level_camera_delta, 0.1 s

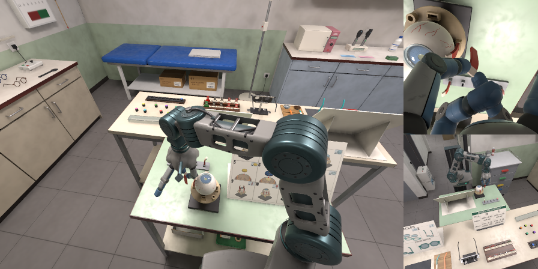R -60 558 371, 3 100 6, -70 -2 71, 9, tips 0 -14 158, 126 0 136, 0 15 159, 24 0 98. Base. Camera 733, 0 69 72, 100 0 0

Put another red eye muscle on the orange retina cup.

R513496470500481499491t500505498i500500500m500492497r500500501 B500500500
